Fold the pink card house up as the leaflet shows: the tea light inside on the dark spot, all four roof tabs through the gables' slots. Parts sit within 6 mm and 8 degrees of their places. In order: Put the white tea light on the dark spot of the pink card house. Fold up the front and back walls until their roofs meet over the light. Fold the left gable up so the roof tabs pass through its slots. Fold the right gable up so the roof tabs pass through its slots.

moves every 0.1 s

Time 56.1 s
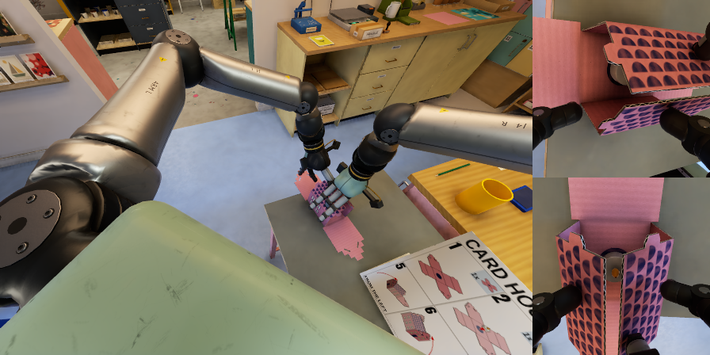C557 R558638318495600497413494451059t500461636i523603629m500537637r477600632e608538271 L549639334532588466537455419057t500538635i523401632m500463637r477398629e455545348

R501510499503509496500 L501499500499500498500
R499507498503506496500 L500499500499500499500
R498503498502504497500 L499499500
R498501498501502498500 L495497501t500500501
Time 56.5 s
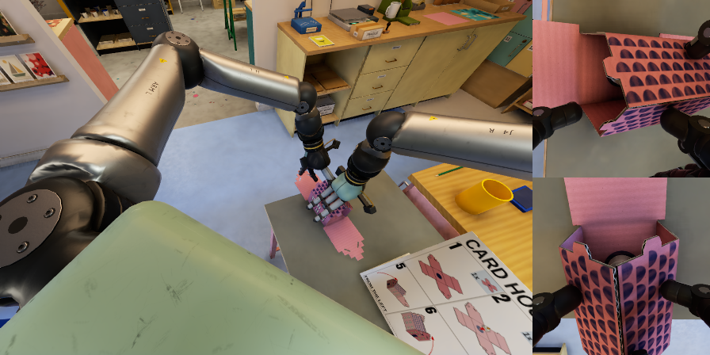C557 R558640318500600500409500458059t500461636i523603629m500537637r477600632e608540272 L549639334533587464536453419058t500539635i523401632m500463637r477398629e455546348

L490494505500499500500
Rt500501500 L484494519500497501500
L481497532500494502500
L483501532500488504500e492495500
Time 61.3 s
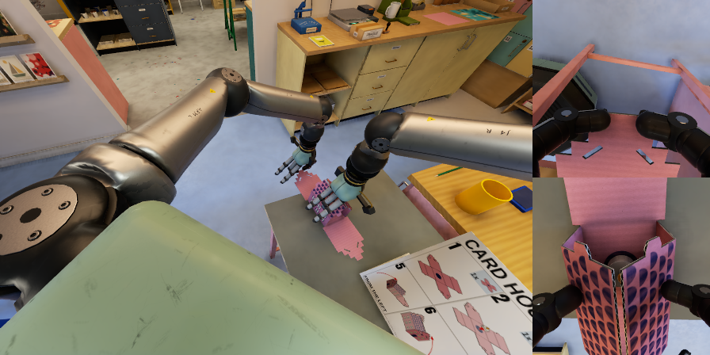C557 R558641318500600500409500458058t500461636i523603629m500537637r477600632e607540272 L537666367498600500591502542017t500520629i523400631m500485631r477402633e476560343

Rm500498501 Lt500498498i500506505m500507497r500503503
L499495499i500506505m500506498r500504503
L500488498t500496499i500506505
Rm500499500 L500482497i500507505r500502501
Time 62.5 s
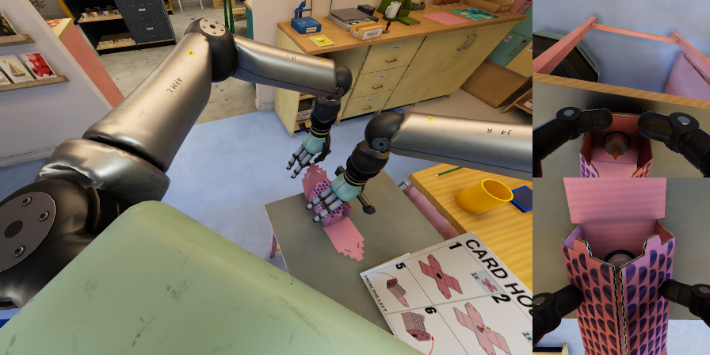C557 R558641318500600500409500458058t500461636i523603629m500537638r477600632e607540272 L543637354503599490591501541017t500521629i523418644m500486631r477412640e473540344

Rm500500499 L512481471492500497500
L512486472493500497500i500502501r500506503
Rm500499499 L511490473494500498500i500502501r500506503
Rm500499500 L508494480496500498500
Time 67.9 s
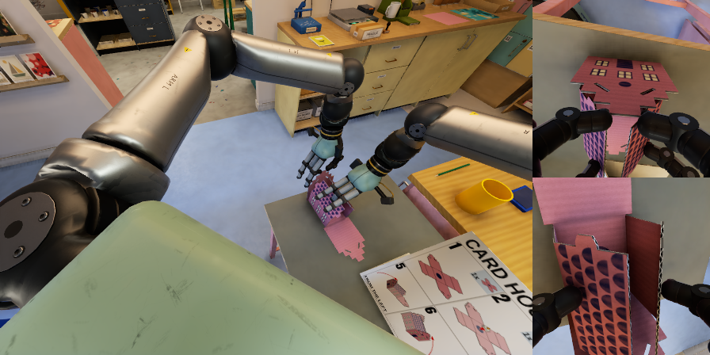C557 R561637319464592485416462461058t500461636i523603629m500537638r477600632e615545265 L549631341507598480591502541017t500521629i523421645m500486631r477422645e472539344

hold
R504503501503500493500
R507505502506500485500
R501504499507500484500m500499499
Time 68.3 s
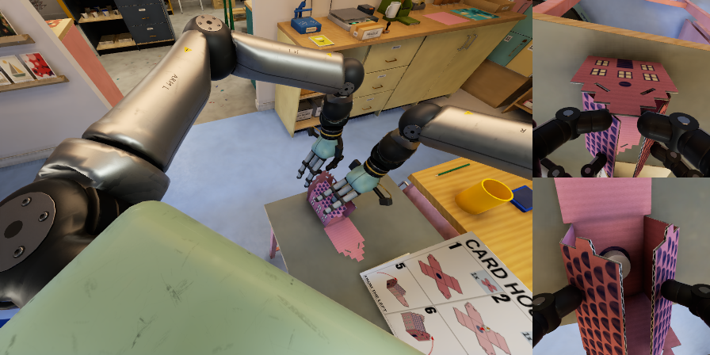C557 R563638320478597491412476460058t500461636i523603629m500537638r477600632e614544266 L549631341507598480591502541017t500521629i523421645m500486631r477422645e472539344

R493503497507500486500e489491509
R490504496506500488500
R490503495505500489500
R492503495503500491500
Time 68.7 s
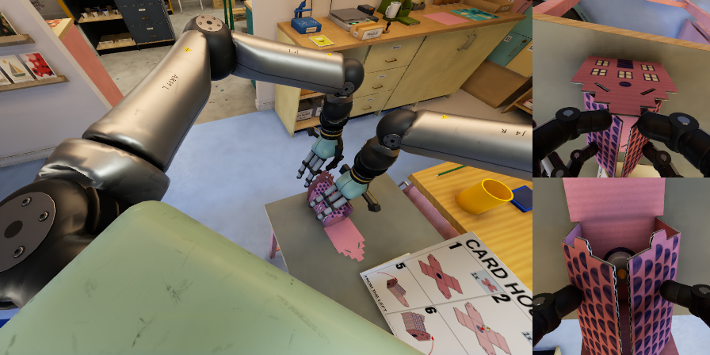C557 R560640319495600499409495458058t500461635i523603629m500537637r477600632e610540270 L549631341507598480591502541017t500521629i523421645m500486631r477422645e473539344

R494503497502500493500
hold
R499500499501500499500m500500501
Rt500501501
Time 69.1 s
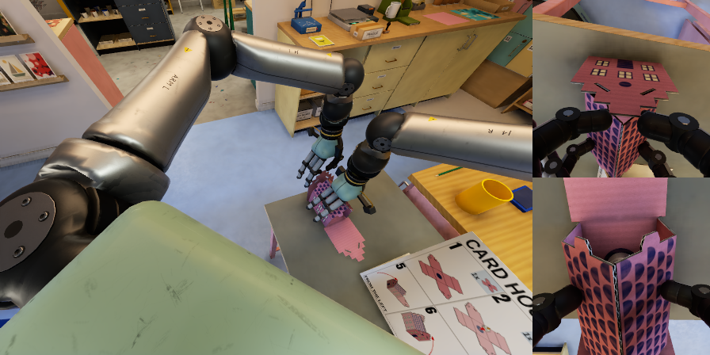C557 R559641318500600500409500459058t500461635i523603629m500537637r477600632e607540272 L549631341507598480591502541017t500521629i523421645m500486631r477422645e473539344

hold
hold
R499499499 L499499499
hold
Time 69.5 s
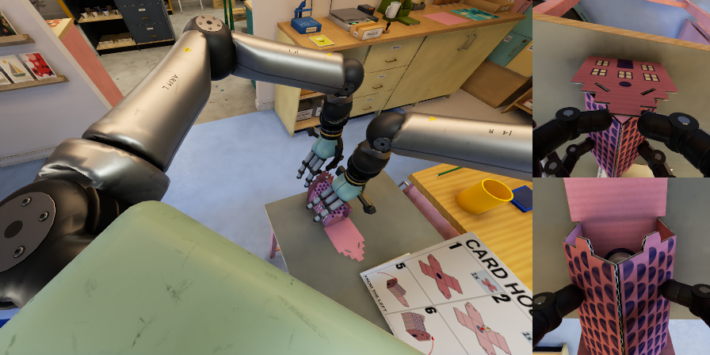C557 R559641318500600501409500459058t500462636i523603629m500537637r477600632e607540272 L549631341507598480591502541017t500521629i523421645m500486631r477422645e473539344

hold
L501499495499500500500
Rt500500499 L503498491498500499500
L503498490498500499500
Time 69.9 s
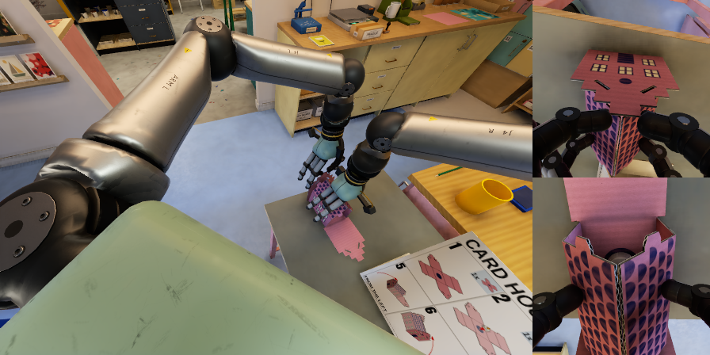C557 R558641318500600501409500459058t500462636i523603629m500537637r477600632e607540272 L550631340508597479591502541017t500521629i523421645m500486631r477422645e473539344

L502499492
L502499494499500500500
L501499496
L501499497
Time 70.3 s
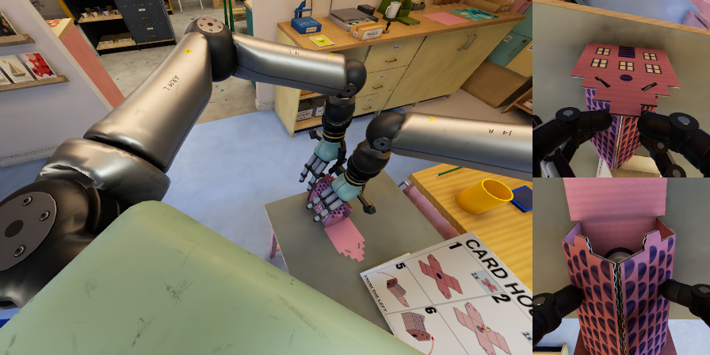C557 R558641318499600500409500458058t500462635i523603629m500537637r477600632e607540272 L551630337508597477591502541017t500521629i523421645m500486631r477422645e473540344

R500499499500500499500t500499500 L500500497
L500500497499500499500
R500499499500500500500 L500499497
hold
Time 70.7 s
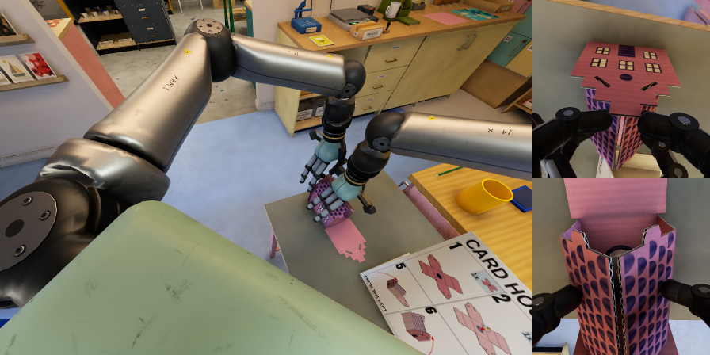C557 R559641318500600500409500458059t500461635i523603629m500537638r477600632e607540272 L551631337509597476591501541017t500521629i523421645m500486631r477422645e473540344

hold
R500500499m500499499
Rt500501500
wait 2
Rm500498500
R500499500
hold
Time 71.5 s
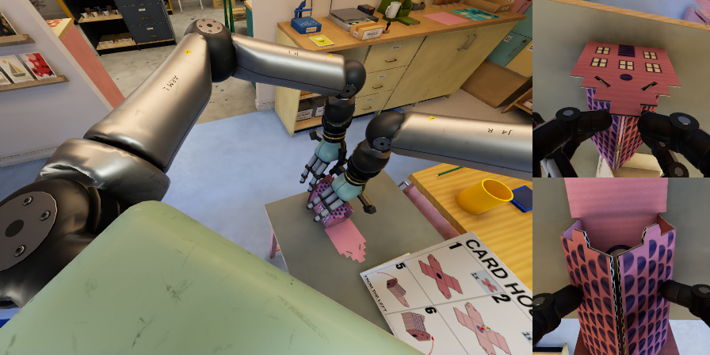C557 R559641319500600500409500459058t500461635i523603629m500537637r477600632e607540272 L551630336509597476591501541017t500521629i523421645m500486631r477422645e473540344

R500499499
hold
hold
hold
hold
Rm500500501
hold
hold
R499500499
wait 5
R499500498m500500499
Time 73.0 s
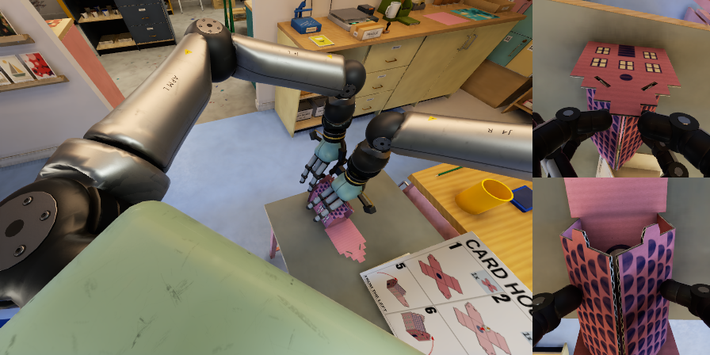C557 R559641318500600500409500458058t500461635i523603629m500537638r477600632e607540272 L551631336509597476591501541017t500521629i523421645m500486631r477422645e473540344

hold
R499500499
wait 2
Rt500500501
hold
R500499499
L500500498
L500500497
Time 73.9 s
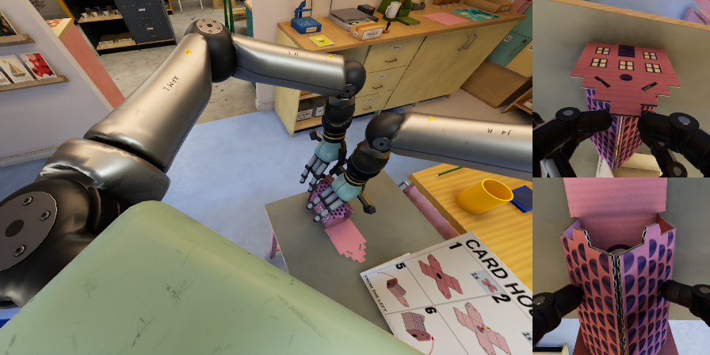C557 R559641318500600500409500458058t500461636i523603629m500537637r477600632e607540272 L551631336509597476591501541017t500521629i523421645m500486631r477422645e473540344

L501499496
L501500496
Rm500500501 L501500496499500500500
Rt500500499
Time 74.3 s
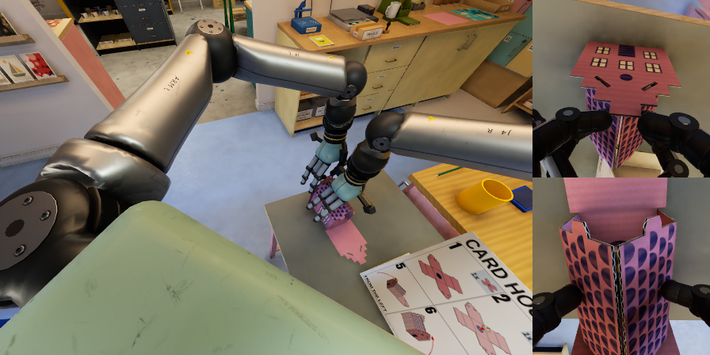C557 R559641318500600500409500458059t500461636i523603629m500537637r477600632e607540272 L552631335509596475591502541017t500521629i523421645m500486630r477422645e473541344

hold
Rt500501499
hold
Rm500499500
R500500499
hold
hold
R500500499
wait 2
R500500499 L500499498
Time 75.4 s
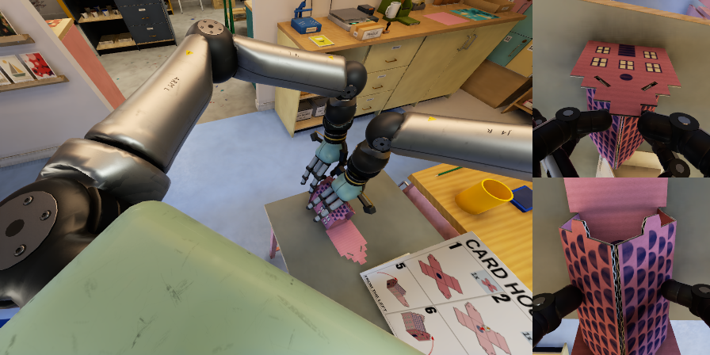C557 R559641319500600500409500458058t500462635i523603629m500537637r477600631e607540272 L552631335509596475591502541017t500521629i523421645m500486630r477422645e473541344

L500499497
Rm500499499 L501499497
L501500496
L500500497
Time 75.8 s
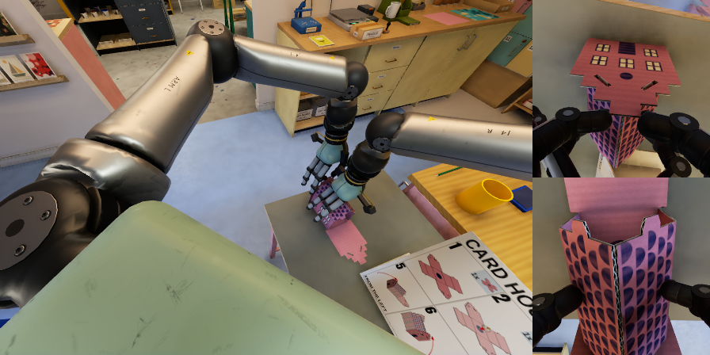C557 R559641318500600500409500459058t500462635i523603629m500537637r477600631e607540272 L552631334509596475591502541017t500521629i523421645m500486630r477422645e474541344

Rm500499500
hold
L499500499499500500500
Rt500500501
hold
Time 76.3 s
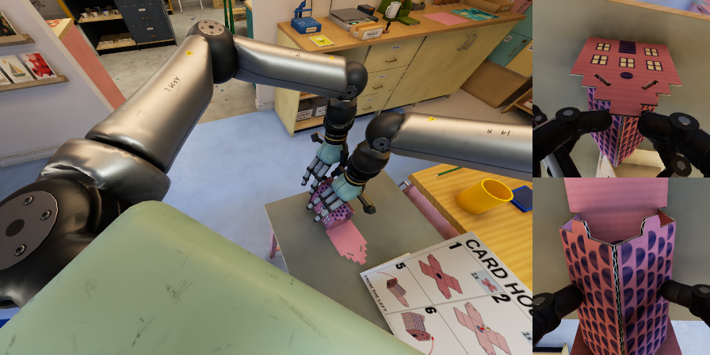C557 R559641318500600500409500458058t500462635i523603629m500537637r477600631e607540272 L552631334509596475591502541017t500521629i523421645m500486630r477422645e473541344

R500499499
R500495498499500503500
R500489496498500506500
R499483493496500509500
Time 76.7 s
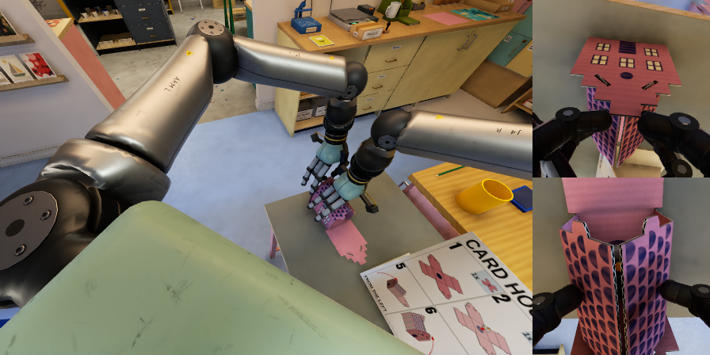C557 R559639318496600499409495458057t500461636i523603629m500536637r477600631e609539270 L552631334509596474591502541017t500521629i523421645m500486630r477422645e473541344

R497479488495500511500m500500501
R494477485495500512500m500501500
R492477484494500513500
R491482486495500512500
